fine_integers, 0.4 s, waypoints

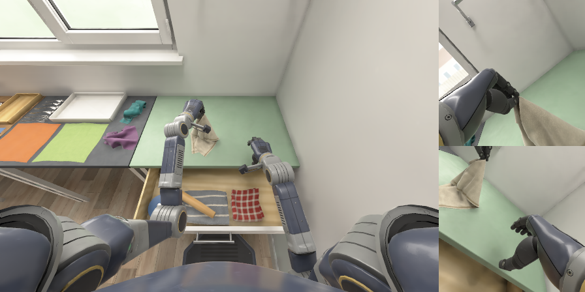R 474 -152 908, 34 3 -94, 94 10 34, 80, tips 15 0 124, 21 94 126, 3 95 125, -13 95 122, -27 94 107. L 668 87 990, 60 -15 -79, -76 20 -61, 0, tips 16 -39 123, 23 -49 125, 5 -40 122, -12 -54 120, -28 -49 109. Base. Head 0 54. Camera 105 -1 1485, 58 0 -81, 0 -100 0
47398,-15246,90847,19302,21434,3717,7976,1472,-37,12440,2083,9424,12565,348,9456,12523,-1303,9505,12166,-2697,9407,10734,66769,8732,99014,-16221,20874,-7169,0,1627,-3915,12303,2329,-4920,12534,518,-4024,12188,-1239,-5432,12032,-2791,-4878,10932,0,0,0,-2,9483

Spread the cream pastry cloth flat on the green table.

47409,-15239,90886,19306,21437,3689,7991,1481,-7,12444,2091,9410,12564,353,9476,12524,-1298,9526,12164,-2722,9615,10714,66782,8776,95672,-16224,20874,-7171,0,1780,-6065,11329,1870,-3286,11826,480,-4041,12168,-1239,-5484,12074,-2781,-4940,10932,-7,0,0,-3,9478
